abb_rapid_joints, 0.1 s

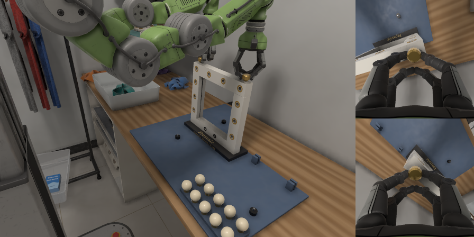R joints -8 44 46 23 118 150 -10, 658 -115 1136, -1 0 -100, -72 69 0, 19, tips 19 -16 145, 18 19 146, -18 4 142, -18 -6 142. L joints -7 47 52 9 126 140 23, 662 135 1134, -2 1 -100, 34 94 1, 19, tips 18 16 146, 18 -19 146, -18 -5 142, -18 5 141. Torso joints 797. Base. Camera 40 -646 1391, 46 74 -50, 86 -52 2
T_ROB_R: MoveAbsJ [-8.2,44.5,46.3,22.7,117.9,150.3,-10.4], vmax, fine, tool0;
T_ROB_R: g_MoveTo 18.8;
T_ROB_R: Set_thumb [19.1,-16.3,145.3];
T_ROB_R: Set_index [18.4,18.5,146.4];
T_ROB_R: Set_middle [-18.4,3.6,141.5];
T_ROB_R: Set_ring [-18.4,-5.7,141.9];
T_ROB_L: MoveAbsJ [-6.5,47.1,51.8,8.8,125.6,139.6,23.0], vmax, fine, tool0;
T_ROB_L: g_MoveTo 19.2;
T_ROB_L: Set_thumb [18.0,15.8,145.8];
T_ROB_L: Set_index [18.4,-19.4,146.4];
T_ROB_L: Set_middle [-18.4,-4.8,141.5];
T_ROB_L: Set_ring [-18.4,4.9,141.2];
Set_torso [796.8];
Set_base [0.0,0.0,0.0];

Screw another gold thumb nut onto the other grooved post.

T_ROB_R: MoveAbsJ [-7.1,45.2,41.6,28.3,115.6,153.0,15.7], vmax, fine, tool0;
T_ROB_R: g_MoveTo 4.3;
T_ROB_R: Set_thumb [18.1,13.7,129.3];
T_ROB_R: Set_index [17.4,-27.5,117.4];
T_ROB_R: Set_middle [-18.4,-25.4,120.5];
T_ROB_R: Set_ring [-18.4,24.3,120.9];
T_ROB_L: MoveAbsJ [-7.6,44.7,58.4,2.8,128.1,135.4,-2.0], vmax, fine, tool0;
T_ROB_L: g_MoveTo 3.9;
T_ROB_L: Set_thumb [18.6,-10.5,131.7];
T_ROB_L: Set_index [19.4,20.4,123.4];
T_ROB_L: Set_middle [-18.4,19.2,126.5];
T_ROB_L: Set_ring [-18.4,-18.1,127.2];
Set_torso [799.7];
Set_base [-0.2,0.0,0.0];
